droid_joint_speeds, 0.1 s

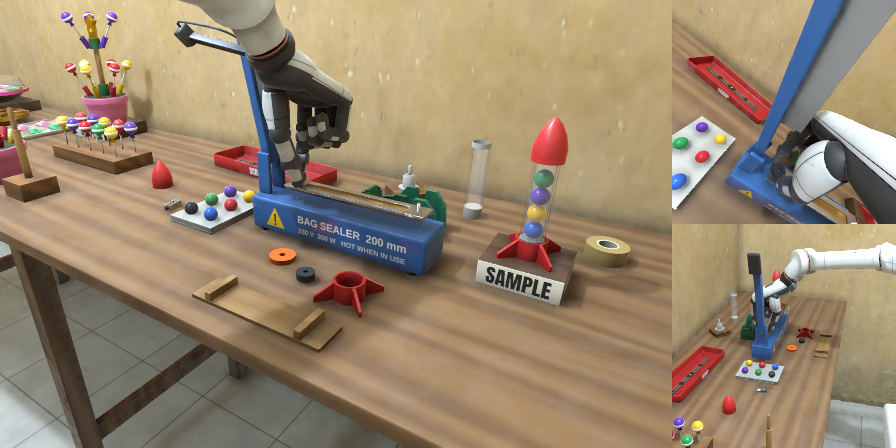R joints 25 9 93 5 52 -45, 654 -196 106, 0 0 -100, 100 -5 0, 4, tips 10 46 177, 34 81 179, 10 64 99, -14 59 88, -30 58 80. Torso joints 262. Base. Camera 59 -600 344, 79 45 -42, 49 -87 0

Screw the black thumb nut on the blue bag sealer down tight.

[0.00, 0.00, 0.00, 0.00, 0.00, 0.00, 1.00, 0.014, 0.001, -0.004, -0.011, 0.008, 0.000, 0.000, 0.000, 0.000, 0.000, 0.000, 0.000, 0.000, 0.000, 0.000, 0.000, 0.000, 0.000, 0.00]
